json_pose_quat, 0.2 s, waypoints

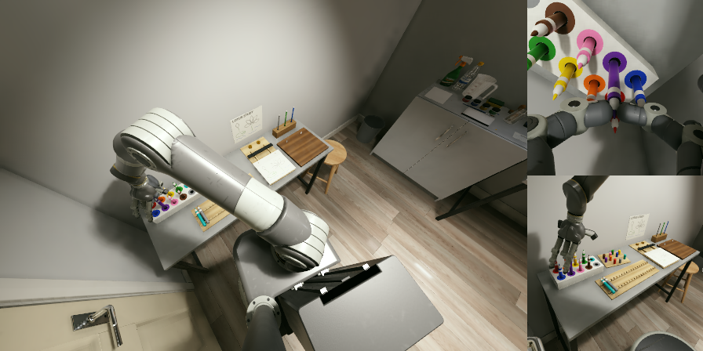R 544 473 911, 10 16 -98, -80 60 2, 3, tips 0 -15 158, 30 96 176, 0 12 160, -30 95 176. Base. Camera 4 129 1703, 48 -21 -85, -40 -92 0
{"arm": {"position": [0.544, 0.473, 0.911], "rotation": [0.080, -0.444, 0.891, 0.053], "gripper": 0.003, "thumb": [0.000, -0.015, 0.158], "index": [0.030, 0.096, 0.176], "middle": [0.000, 0.012, 0.160], "ring": [-0.030, 0.095, 0.176]}, "base": [0.000, 0.000, 0.000]}

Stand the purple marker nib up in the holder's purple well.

{"arm": {"position": [0.543, 0.474, 0.892], "rotation": [0.077, -0.444, 0.891, 0.056], "gripper": 0.000, "thumb": [0.000, -0.009, 0.154], "middle": [0.000, 0.003, 0.155]}}
